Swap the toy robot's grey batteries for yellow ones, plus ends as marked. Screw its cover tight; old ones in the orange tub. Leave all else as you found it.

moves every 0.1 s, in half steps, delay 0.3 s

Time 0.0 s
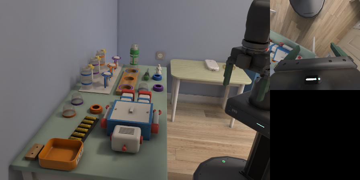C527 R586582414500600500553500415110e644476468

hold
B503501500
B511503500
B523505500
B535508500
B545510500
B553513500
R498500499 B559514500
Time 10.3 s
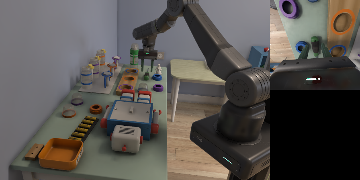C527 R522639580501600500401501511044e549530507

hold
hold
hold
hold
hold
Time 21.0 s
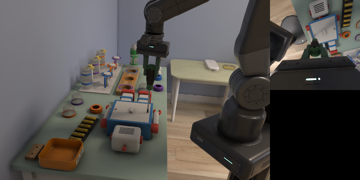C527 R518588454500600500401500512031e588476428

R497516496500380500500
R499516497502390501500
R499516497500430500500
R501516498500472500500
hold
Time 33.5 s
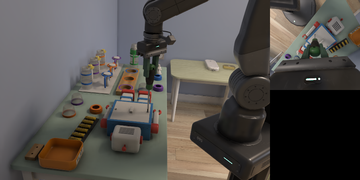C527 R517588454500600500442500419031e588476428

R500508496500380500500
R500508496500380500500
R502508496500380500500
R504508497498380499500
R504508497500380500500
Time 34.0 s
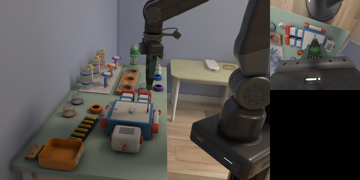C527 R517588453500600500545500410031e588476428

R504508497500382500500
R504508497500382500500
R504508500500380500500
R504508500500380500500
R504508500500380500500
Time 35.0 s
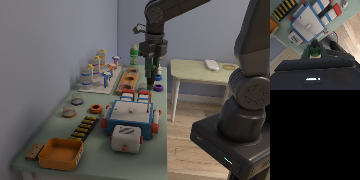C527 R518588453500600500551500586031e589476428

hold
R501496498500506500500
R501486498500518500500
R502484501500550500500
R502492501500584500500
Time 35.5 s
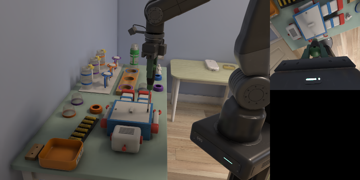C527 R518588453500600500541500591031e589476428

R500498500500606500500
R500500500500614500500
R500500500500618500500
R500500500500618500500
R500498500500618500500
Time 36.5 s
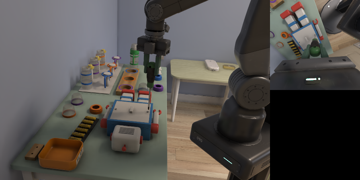C527 R518586454500600500577500436031e590475428

R502498501498618499500
R500498500500618500500
R500500500500618500500
R501500498500618500500
R501500498500618500500
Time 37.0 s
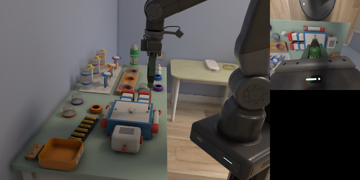C527 R518586454500600500479500402031e590475428

R501498498500618500500
R500498500500618500500
R500498500500618500500
R501500498500618500500
R501500498500610500500
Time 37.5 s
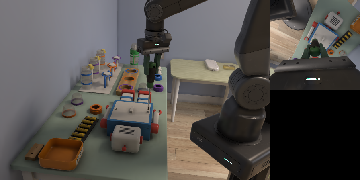C527 R518586454500600500404500473031e590475428

R503500499500570500500
R502498501500528500500
hold
hold
R499510497
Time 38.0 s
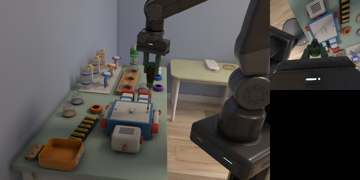C527 R518586454500600500411500546031e590475428

R499518497500492500500
R499516497500452500500
R498510499499408502500
R498510499499386502500
R498510499499382502500
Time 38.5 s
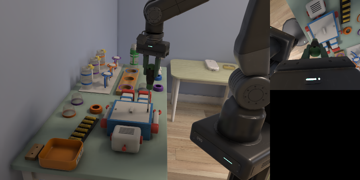C527 R518588454500600500406500533031e588476428

R497510496500380500500
R497510496500380500500
R497510496500380500500
R497510496500380500500
R500510496500380500500
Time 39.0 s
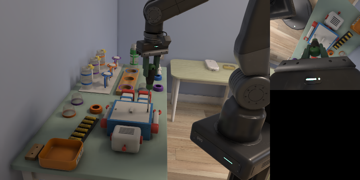C527 R517588454500600500425500434031e588476428

R500510496499380502500
R502510496499380502500
R502510496500380500500
R503510495500380500500
R502510496500382500500
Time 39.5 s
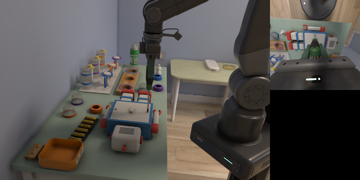C527 R517588453500600500524500403031e588476428

R504510497498382499500
R504510497498380499500
R504510497500380500500
R504510497500380500500
R504510500500380500500
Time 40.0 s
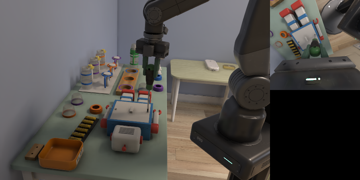C527 R517588453500600500597500476031e588476428

R504510500500380500500
R504510502500380500500
R502510501500388500500
R502510501500430500500
R502510501500472500500
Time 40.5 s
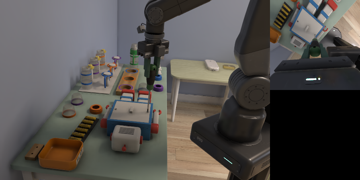C527 R518588453500600501566500575031e589475428

hold
hold
R501498498500506500500
R501488498500518500500
R500486500500552500500
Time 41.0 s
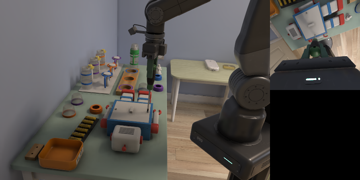C527 R518588453500600500539500592031e589475428

R500492500500586500500
R500496500500606500500
R500498500500614500500
R502500501500616500500
R500500500500618500500
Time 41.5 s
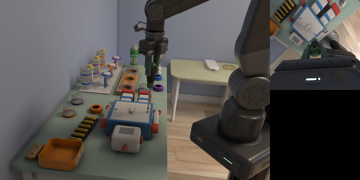C527 R518586453500600500582500557031e590475428

R500500500500618500500
R500498500500618500500
R500498500500618500500
R500498500500618500500
R500500500500618500500
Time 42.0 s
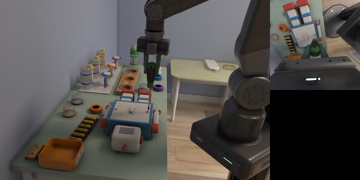C527 R518586453500600500589500454031e590475428

R502500501500618500500
R502500501500618500500
R500500500500618500500
R500500500500618500500
R500498500500618500500
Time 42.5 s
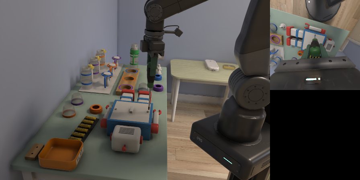C527 R518586454500600500501500400031e590475428

R501498498499618502500
R501500498499618502500
R501500498500618500500
R501498498500618500500
R501498498500618500500
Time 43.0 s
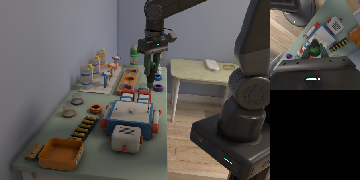C527 R518586454499600500412499452031e590475428

R502500501500610500500
R500500500500570500500
R501498498500528500500
R501498498
hold
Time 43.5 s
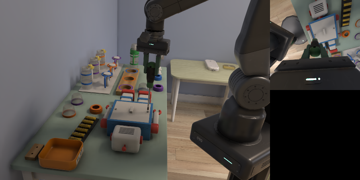C527 R518586454500600500410500543031e590475428

R500502500
R500508500
R502514501500492500500
R500514500500452500500
R498510499500408500500
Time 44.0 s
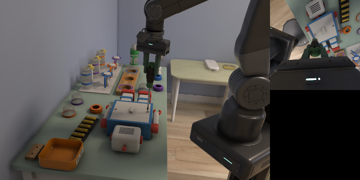C527 R518587454500600500411500546031e589475428

R498510499500386500500
R498510499500382500500
R496510498500380500500
R497510496500380500500
R497510496500380500500
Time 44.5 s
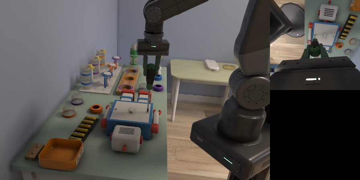C527 R517588454500600500404500471031e588476428

R500510496500380500500
R500510496500380500500
R500510496500380500500
R502510496500382500500
R502510496500382500500
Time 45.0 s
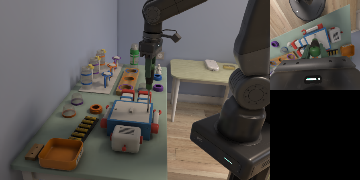C527 R517588454500600500482500402031e587476428

R504510497500380500500
R504510497500380500500
R504510497500380500500
R504510497500380500500
R505510498500380500500
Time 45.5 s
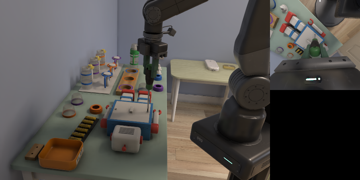C527 R517588453500600500578500438031e588476428

R505510498500382500500
R504510500500382500500
R504510502500380500500
R504508502500380500500
R504508502500388500500
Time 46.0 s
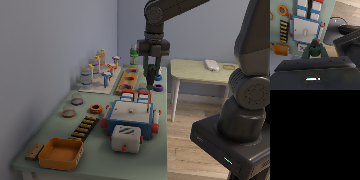C527 R518588453500600500592500540031e589476428

R502510501500428500500
hold
hold
hold
R501498498500504500500
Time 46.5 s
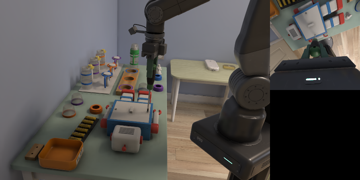C527 R518588453500600500540500592031e589475428

R501488498500516500500
R500486500500550500500
R500492500500586500500
R500496500500606500500
R500498500500614500500
R500500500501618498500
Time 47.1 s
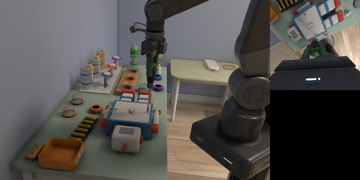C527 R518586453500600500562500579031e590475428

R500500500501618498500
R500500500500618500500
R502498501500618500500
R502498501500618500500
R500500500500618500500
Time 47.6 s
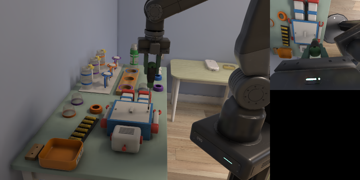C527 R518586453500600500599500485031e590475428

R500500500500618500500
R500500500500618500500
R500498500500618500500
R500500500500618500500
R500500500500618500500
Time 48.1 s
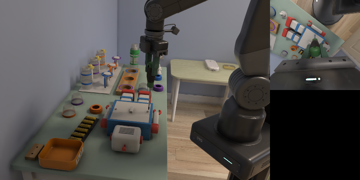C527 R518586454500600500533500406031e590475428

R502500501500618500500
R502498501500618500500
R501498498500618500500
R501498498500618500500
R501500498500618500500
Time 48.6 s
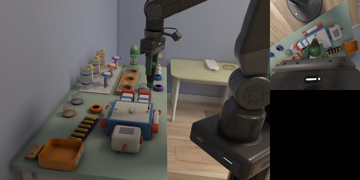C527 R518586454500600500432500427031e590475428

R500500500500618500500
R500500500500610500500
R501498498500570500500
R501498498500528500500
hold
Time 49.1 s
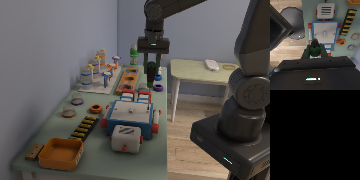C527 R518586454500600500403500525031e590475428

hold
R501508498
R501516498500492500500
R501516498499452502500
R500510500499408502500
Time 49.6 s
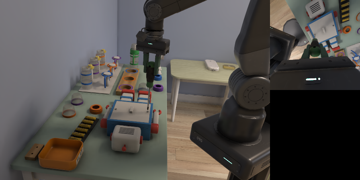C527 R518586454500600500411500546031e589475428

R499510497499386502500
R497510496500380500500
R497510496500380500500
R497510496500380500500
R499510497500380500500
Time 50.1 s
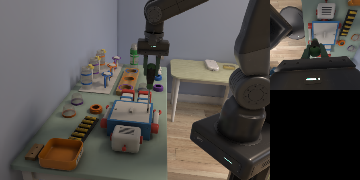C527 R517588454500600500402500482031e588476428

R500510496500380500500
R500510496498382499500
R500510496498382499500
R502510496500380500500
R503510495500380500500
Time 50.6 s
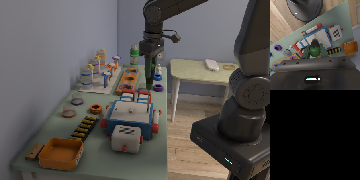C527 R517588454500600500471500404031e588476428

R503510495500380500500
R504508497501380498500
R504508497500380500500
R505508498500380500500
R505508498500380500500
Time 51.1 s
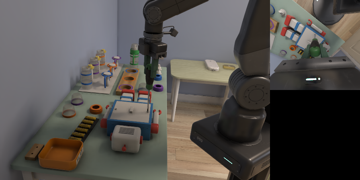C527 R517588453500600500571500430031e588476428

R504508500501382498500
R504508500501382498500
R504508500500380500500
R504508502500380500500
R504508502500388500500
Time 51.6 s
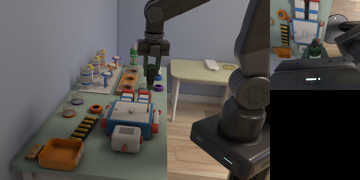C527 R518588453500600500595500530031e589476428

R502508501500428500500
hold
hold
hold
R500502500
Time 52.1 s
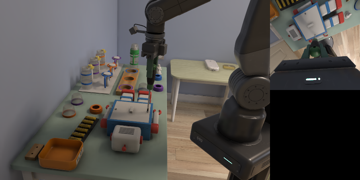C527 R518588453500600500540500592031e589475428

R500498500
R501492498
R503488499
R503486499
R500486500500504500500
R493482501500532500500
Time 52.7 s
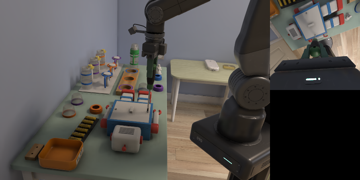C527 R518587453500600500540500592031e591475428

R486478502500566500500
R481484501501592498500
R479492501500606500500
R479498501500612500500
R480500503500612500500
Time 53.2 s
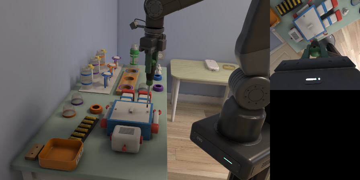C527 R516582453500600500567500574031e590475428

R478500502500612500500
R478500502500612500500
R479498501500612500500
R479500501500612500500
R478498502500612500500
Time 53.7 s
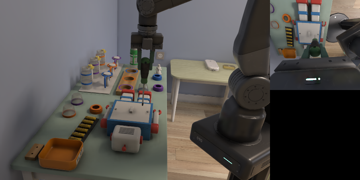C527 R510582454500600500598500482031e585476428

R478500502500612500500
R478498502500612500500
R479498501500612500500
R481500501500612500500
R480500503500612500500
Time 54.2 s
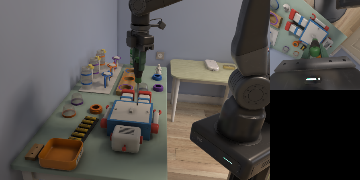C527 R504582455500600500535499406031e580477429

R478498502500612500500
R478498502500612500500
R479498501500612500500
R481500501500612500500
R480500503500612500500
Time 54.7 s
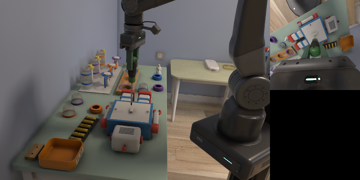C527 R498582456500600499438500422031e574478430

R478498502502614501500
R478498502502614501500
R479498501499612502500
R481500501499612502500
R481498501500612500500
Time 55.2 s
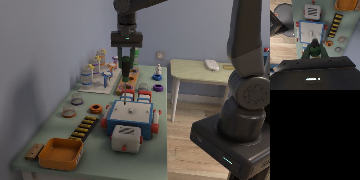C527 R493582457500600500401500514031e569479430

R481498501500608500500
R481502501500598500500
R488512501500568500500
R496520500500538500500
R500514500502516501500
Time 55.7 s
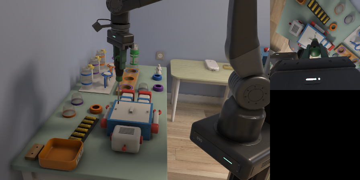C527 R487582457500600500459500591031e564481431

hold
hold
R503498499500500500500
hold
hold
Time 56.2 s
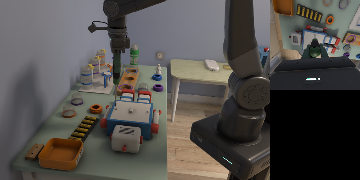C527 R485585457500600501484499599031e562482431

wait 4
R504496497
hold
hold
hold
R503508499
R504516497
R502516496
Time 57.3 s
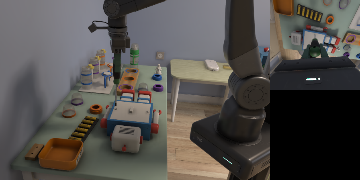C527 R486585457500600501484499599031e563481431

R501512498
R503514499
R503514499500492500500
R502516501498452499500
R501516503499408497500
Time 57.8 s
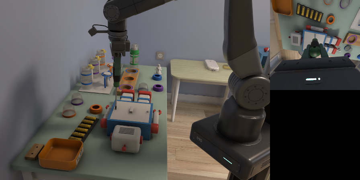C527 R486588457500600501484499599031e561482431

R499516502499384497500
R499516502501380498500
R500516500501380498500
R500516500500380500500
R498516499501378498500
